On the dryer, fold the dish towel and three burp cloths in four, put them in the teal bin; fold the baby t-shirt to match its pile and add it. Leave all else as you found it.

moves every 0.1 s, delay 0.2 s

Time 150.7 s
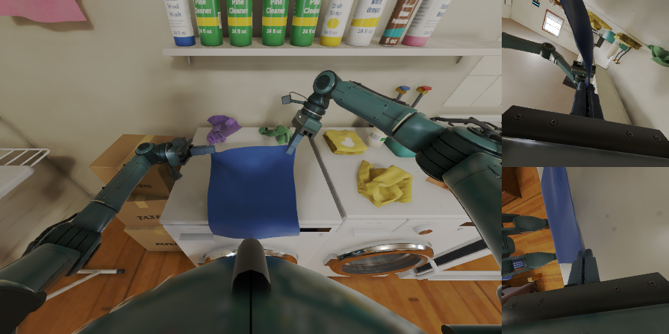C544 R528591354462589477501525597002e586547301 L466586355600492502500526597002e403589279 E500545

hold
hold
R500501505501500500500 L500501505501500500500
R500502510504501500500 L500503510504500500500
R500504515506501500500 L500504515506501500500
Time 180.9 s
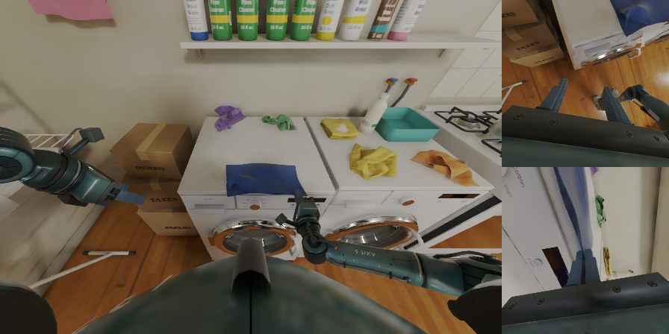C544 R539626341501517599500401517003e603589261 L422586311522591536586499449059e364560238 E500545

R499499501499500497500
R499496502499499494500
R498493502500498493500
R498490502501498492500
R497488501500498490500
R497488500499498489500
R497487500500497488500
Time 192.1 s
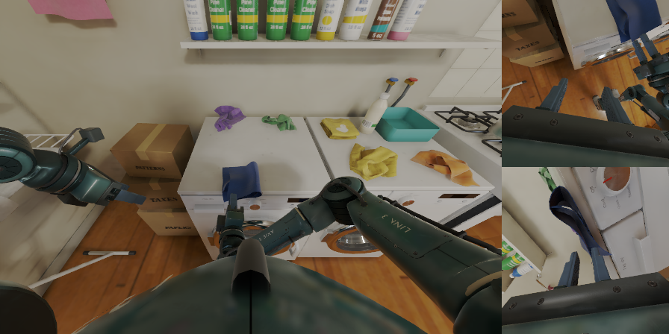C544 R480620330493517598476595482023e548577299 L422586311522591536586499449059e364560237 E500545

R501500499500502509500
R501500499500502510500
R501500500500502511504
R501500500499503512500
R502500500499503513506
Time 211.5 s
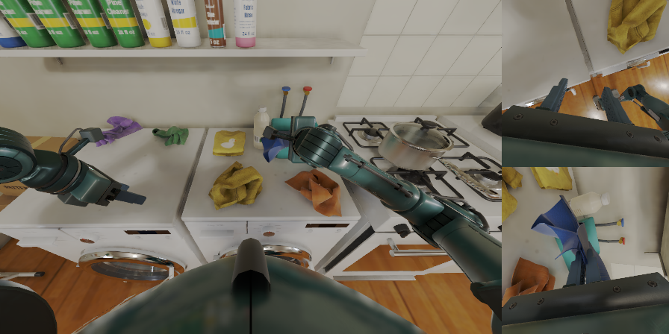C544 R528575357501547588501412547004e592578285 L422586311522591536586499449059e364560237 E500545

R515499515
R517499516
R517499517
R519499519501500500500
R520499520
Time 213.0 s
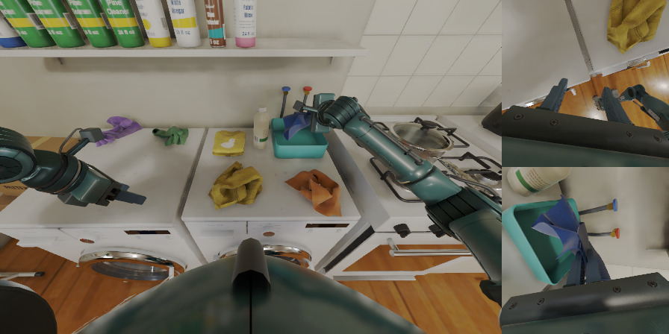C544 R551575391501548588500412548004e596571287 L422586311522591536586499449059e364560237 E500545

R503503532
R503503531
R502505528499500500500
R501508523498500501500
R501515515497500501500
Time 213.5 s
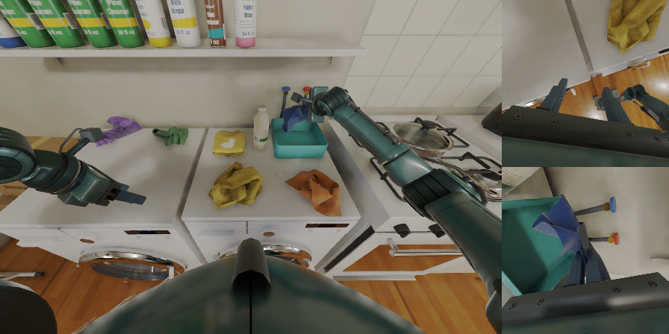C544 R553577408501549587500413549004e586567295 L422586311522591536586499449059e364560237 E500545

R501522508497500500500
R500524504497500499500
R499522503497500500500
R500519502497500500500
R500518502497500500500
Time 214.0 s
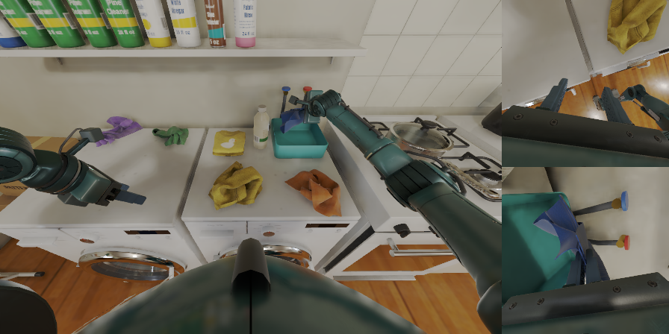C544 R553586416501553585500415553004e579566299 L422586311522591536586499449059e364560237 E500545

R500516502497500500500
R500512502
R500506501499500500500
hold
hold
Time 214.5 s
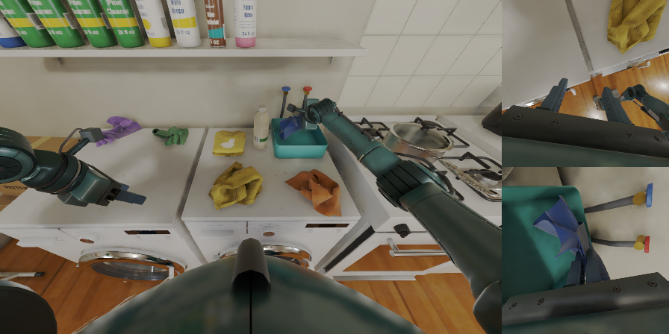C544 R553594417501557582500418557004e576567300 L422586311522591536586499449059e364560237 E500545

R500500500
hold
hold
hold
hold
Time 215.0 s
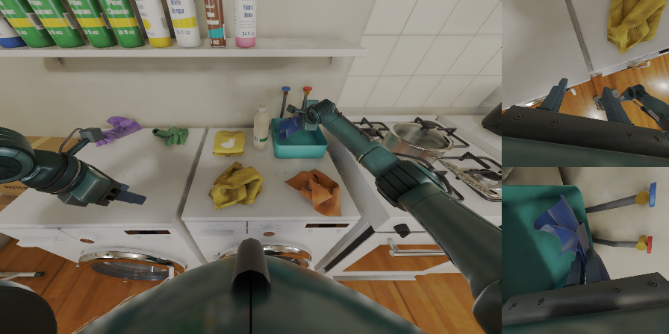C544 R553595417501557582500418557004e576567300 L422586311522591536586499449059e364560237 E500545

hold
hold
hold
hold
hold
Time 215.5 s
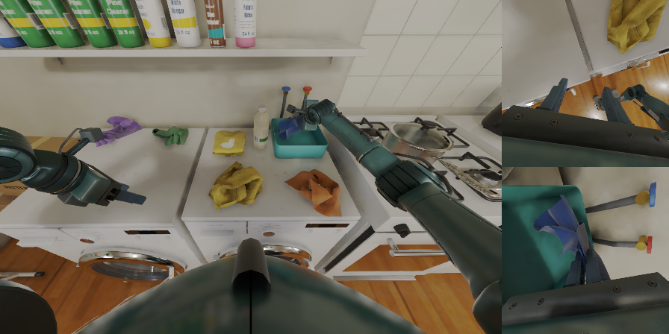C544 R553595417501557582500418557004e576567300 L422586311522591536586499449059e364560237 E500545

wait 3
R500501500
R499503500
R499505500499500500500
R499506500
R499506500499500500500
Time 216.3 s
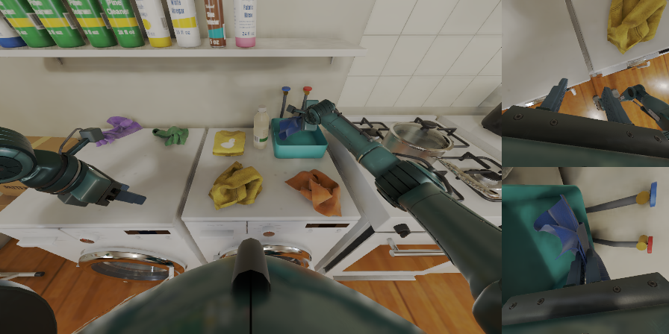C544 R553596417501557582500418557004e575567300 L422586311522591536586499449059e364560237 E500545

R498506500499500500500
R498506501499500500500
R498506501499500500500
R499506500499500500500
R499506500499500500500
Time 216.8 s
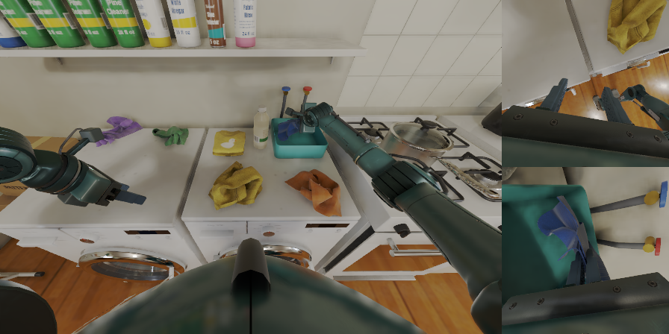C544 R552599417501558581500419558004e574567300 L422586311522591536586499449059e364560237 E500545

R499506500
R499506500498500500500
R499506499
R499505499
R500506497499500500500
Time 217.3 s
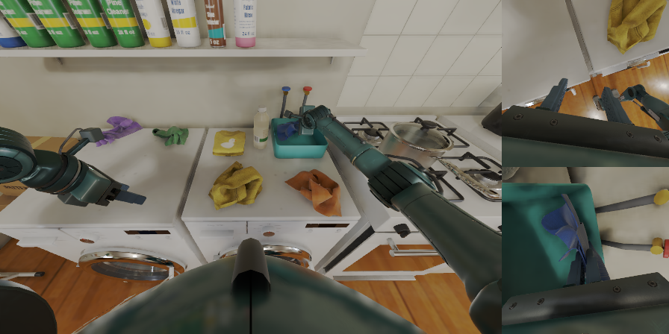C544 R552602417501559580500420559004e572568301 L422586311522591536586499449059e364560237 E500545

R501506497498500500500
R502505497498500500500
R501504497498500500500
R501505496498500500500
R501505496
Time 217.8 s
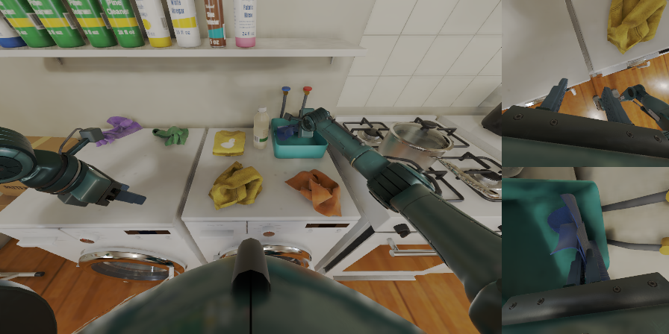C544 R552605416501562579500421562004e572568300 L422586311522591536586499449059e364560237 E500545

R502505496498500500500
R501505496
R501505497498500500500
R501506497
R501505496498500500500
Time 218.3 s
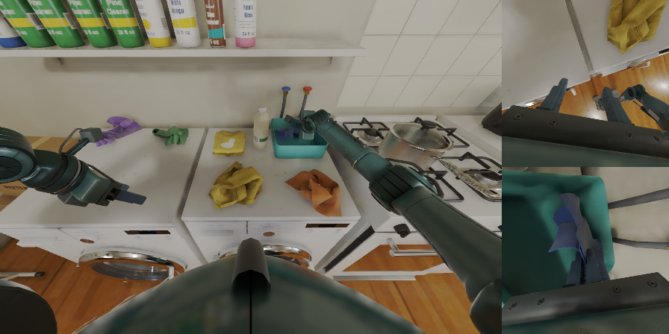C544 R552607414501564577500423564004e574570299 L422586311522591536586499449059e364560237 E500545

R501505496
R501504497498500500500
R501505497
R502505496498500500500
R502506496498500500500
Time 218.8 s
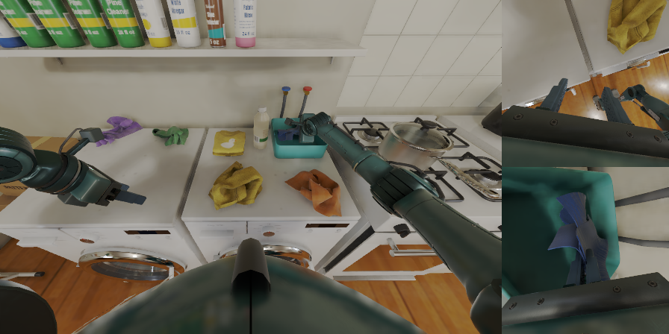C544 R553610412501566575500425566004e574571299 L422586311522591536586499449059e364560237 E500545

R501505496498500500500
R500505496498500500500
R500505496498500500500
R500506496498500500500
R501505495497500500500
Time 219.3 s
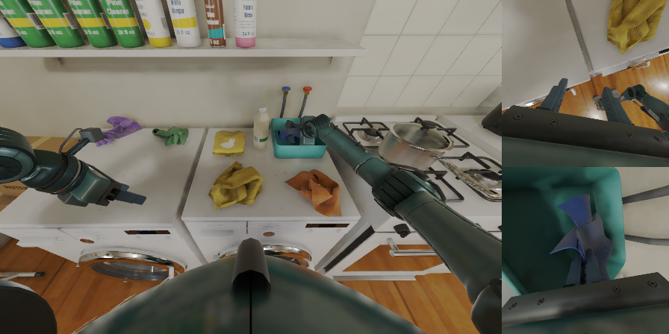C544 R553613410501568573501427568004e575572298 L422586311522591536586499449059e364560237 E500545

R501505495
R501505496498500500500
R501505496497500500500
R501505496
R501505496498500500500
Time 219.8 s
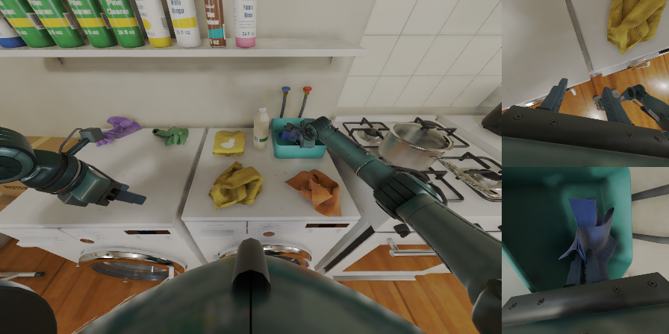C544 R554615408501570571501429570005e576573297 L422586311522591536586499449059e364560237 E500545

R500505496498500500500
R500505496497500500500
R501505496
R501504497498500500500
hold
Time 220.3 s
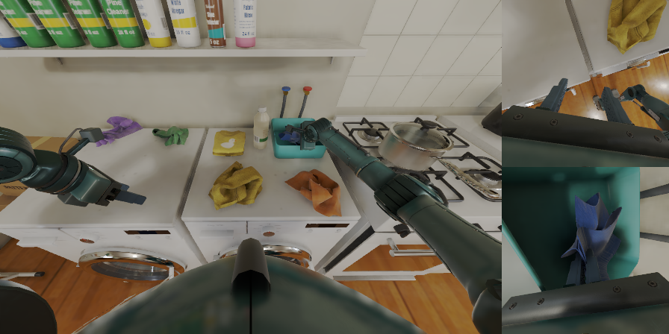C544 R554618406500573569501431573005e577573297 L422586311522591536586499449059e364560237 E500545

R500502499
hold
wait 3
R500501500499500500510
R500500500499500500504
R500499501499500500503
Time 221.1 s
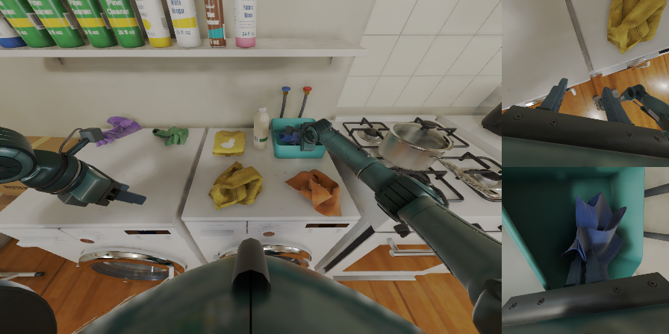C544 R554619405500574568501432574005e577574296 L422586311522591536586499449059e364560237 E500545

hold
R500498500499500500507
hold
R500498500500500500506
hold
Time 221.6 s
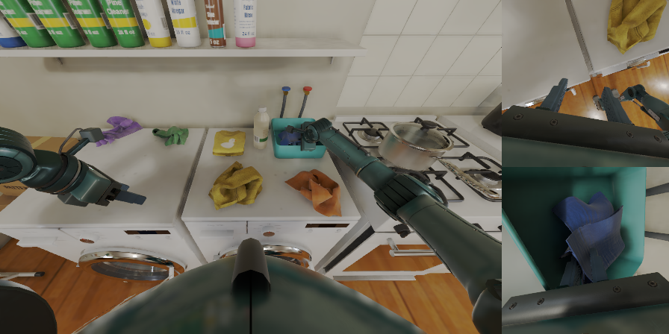C544 R554619405501575566501434575020e577573297 L422586311522591536586499449059e364560237 E500545

R500499500
R500496497
R500492493
R501491492
R500491492
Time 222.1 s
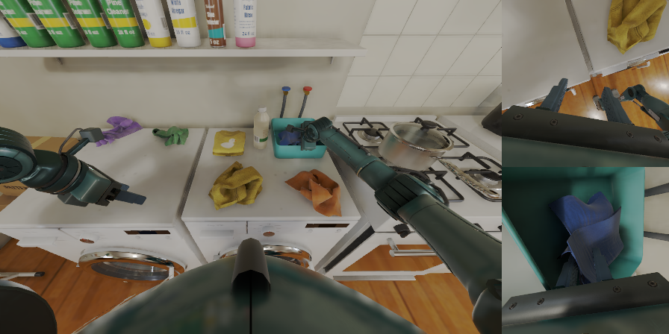C544 R554617404500575566501434575026e577573296 L422586311522591536586499449059e364560237 E500545

R500490493
R500490493
R500490492e511496497
R500490492499499500500
R500488495
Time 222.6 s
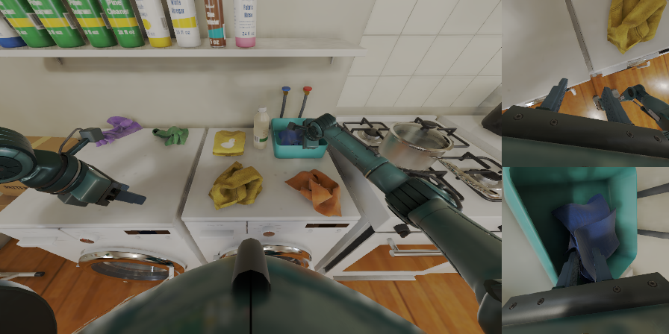C544 R554613401501575566501434575026e582573294 L422586311522591536586499449059e364560237 E500545

R500485497
R500484497
R500484497
R500484497
R500484498
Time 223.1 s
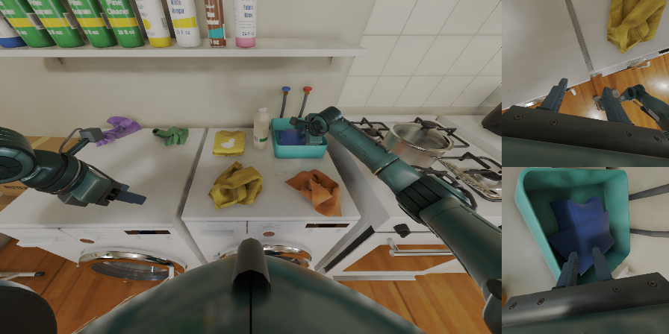C544 R554605398500575566500434575026e586571294 L422586311522591536586499449059e364560237 E500545

R500490499
hold
hold
R499497496499500500503
R499493491498500499507
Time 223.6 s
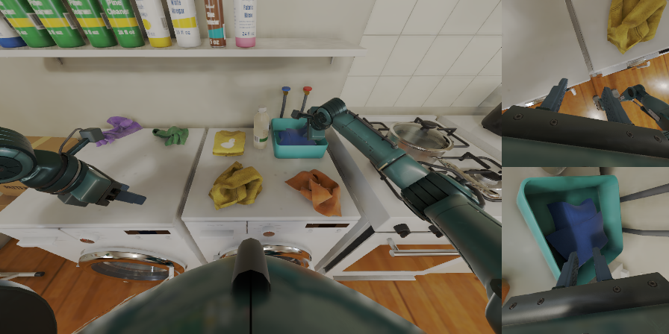C544 R554600397500575566501434575026e587569294 L422586311522591536586499449059e364560237 E500545

R499489488498500499500
R499487486497500500506
R499485484496500500500
R498484482496500500506
R498482480496500500500
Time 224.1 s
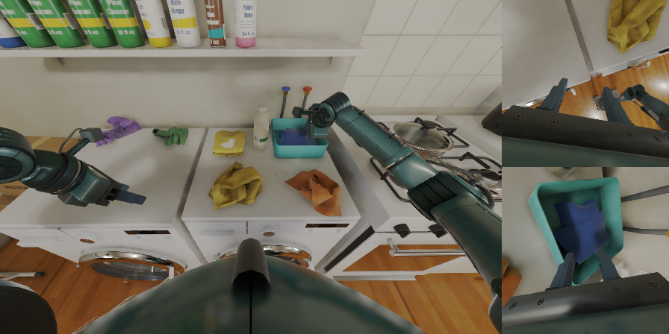C544 R554595391501578563500437578039e590568293 L422586311522591536586499449059e364560237 E500545

R498482479495501501500
R499489479493505503500
R500497481492509506500
R501501482491511508500
R501501481491512509500
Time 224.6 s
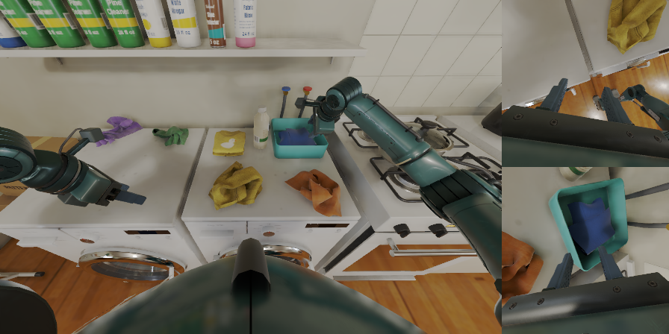C544 R553587381501583555506445583045e593565292 L422586311522591536586499449059e364560237 E500545

R500501480491512509500
R500501480491512509500
R500500481491512509500
R500500481491512508500
R500501482491512508500
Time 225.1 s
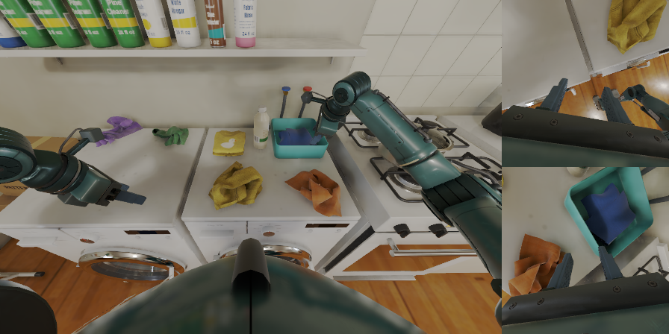C544 R553587371497591542533461586045e594566291 L422586311522591536586499449059e364560237 E500545

R500501482491511508500
R500500483492511508500
R500500484492511508500
R500500485493510507500
R500500486493509507500e506499496
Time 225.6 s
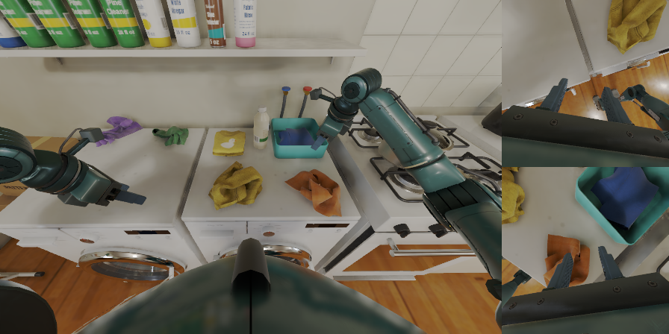C544 R553587361491595529556481581045e595568289 L422586311522591536586499449059e364560237 E500545

R499500487494508506500e510495495
R499499488495507505500e511492496
R500499490496506504500e509493496
R500499493496504504500e507494497
R500501496
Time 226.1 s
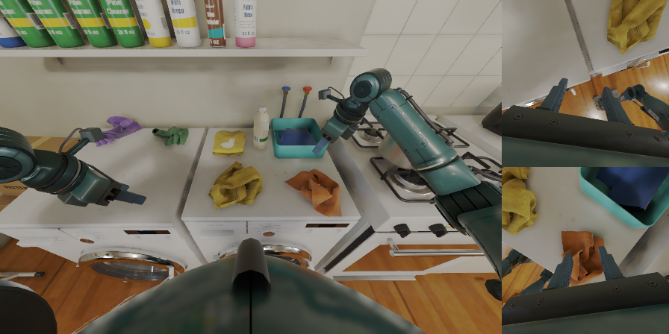C544 R553587355485597521568495573045e599567287 L422586311522591536586499449059e364560237 E500545

R500501499499501501500
hold
hold
R501501497501498498500
R502501494503495497500
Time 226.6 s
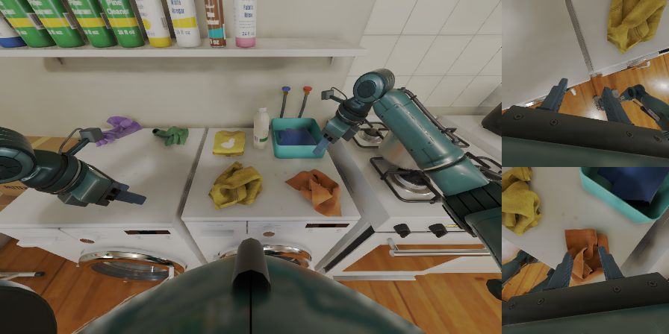C544 R553587353482597519571500570045e601566286 L422586311522591536586499449059e364560237 E500545

R504502492504494497500
R505503491505493497500
R505503490505492496500
R505503489506490495500
R505503487506489494500
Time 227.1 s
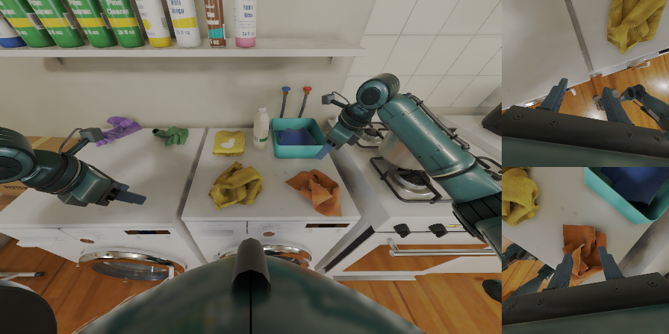C544 R554588349485596523564492576045e604566283 L422586311522591536586499449059e364560237 E500545

R506504486507489494500
R506504485507489494500
R507504485507488493497
R507504484508487493500
R507505484508486493500
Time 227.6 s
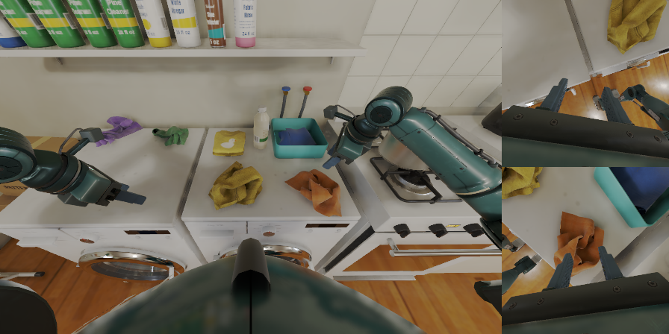C544 R557590342490594532546476585044e610567275 L422586311522591536586499449059e364560237 E500545

R508504483508486493500
R508504483509486493500
R507505482509486493500
R507505482509486492500
R507504482509486492500
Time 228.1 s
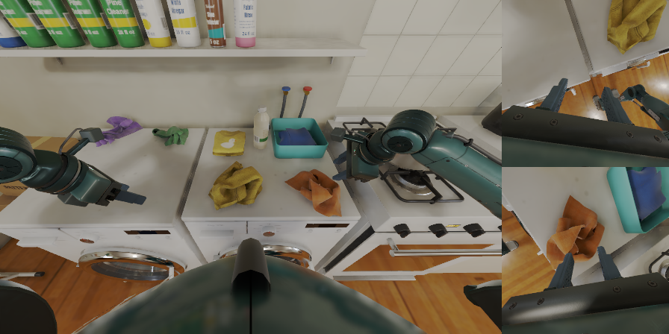C544 R561592333492589544519458589042e619564262 L422586311522591536586499449059e364560237 E500545

R507504483509486493500
R507507483509486494500
R507510484510488495500
R508517485511492498500
R508524486512494502500
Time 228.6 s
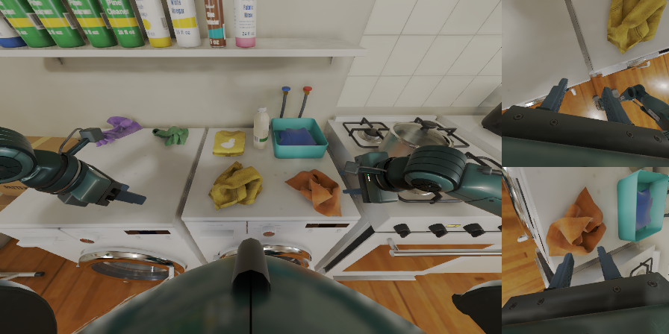C544 R565595324490582557490443581042e627554246 L422586311522591536586499449059e364560237 E500545

R507527487513495504500
R506525487512495504500
R506523488511496503500
R507521489511496503500
R506520490511496503500
